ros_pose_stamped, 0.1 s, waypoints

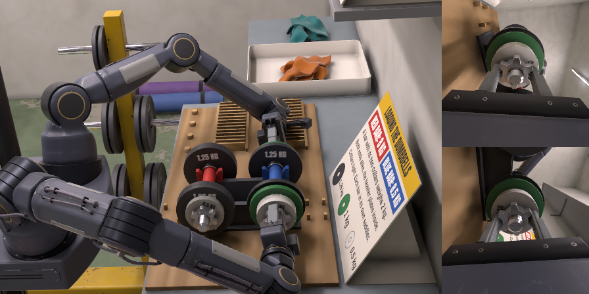R 589 -138 934, 0 100 0, -18 0 98, 52. L 589 155 934, 0 -100 0, -17 0 99, 52. Base. Camera 607 -1432 1853, -8 87 -49, 100 6 -7
right_pose: {position: {x: 0.5893, y: -0.1376, z: 0.9337}, orientation: {x: -0.062, y: 0.704, z: 0.705, w: 0.063}}
right_gripper: {position: 0.0520}
left_pose: {position: {x: 0.5891, y: 0.1553, z: 0.9338}, orientation: {x: 0.706, y: -0.061, z: 0.060, w: 0.703}}
left_gripper: {position: 0.0519}
base: {forward: 0.0000, left: 0.0000, turn_left: 0.000}

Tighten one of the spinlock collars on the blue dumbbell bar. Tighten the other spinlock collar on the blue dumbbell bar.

right_pose: {position: {x: 0.5896, y: -0.1372, z: 0.9333}, orientation: {x: -0.065, y: 0.705, z: 0.703, w: 0.065}}
right_gripper: {position: 0.0670}
left_pose: {position: {x: 0.5896, y: 0.1555, z: 0.9342}, orientation: {x: 0.703, y: -0.059, z: 0.059, w: 0.706}}
left_gripper: {position: 0.0669}
base: {forward: 0.0007, left: -0.0004, turn_left: 0.000}
